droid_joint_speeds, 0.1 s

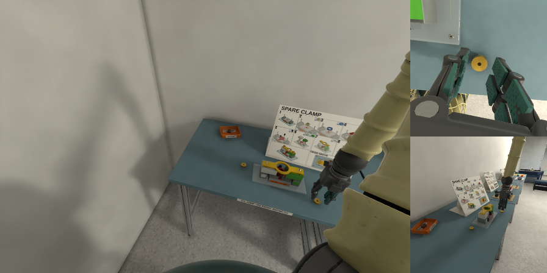R joints 158 35 -56 130 5 -8 -17, 291 -646 55, 1 -1 -100, -78 -63 0, 38. Torso joints 688. Base. Camera 129 -34 697, 72 -30 -63, -39 -92 0

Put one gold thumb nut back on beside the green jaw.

[-0.04, 0.08, 0.02, 0.00, -0.01, 0.09, -0.01, 0.66, -0.002, 0.000, 0.000, 0.00]
